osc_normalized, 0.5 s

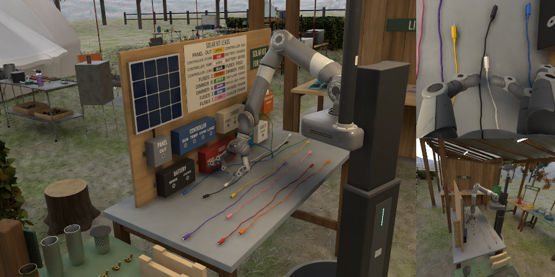R 448 312 53, -4 44 -90, 94 32 12, 20, tips 0 -23 158, 30 115 165, 0 20 160, -30 125 157. Base. Camera -923 1364 851, 78 -53 -33, -57 -82 -4

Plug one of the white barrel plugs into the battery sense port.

[-0.005, 0.044, -0.049, -0.015, 0.011, 0.086, 0.74, 0.000, 0.000, 0.000, 0.000, 0.018, -0.013, 0.000, 0.000, 0.000, 0.000, 0.000, 0.000, 0.000, 0.000, 0.000]
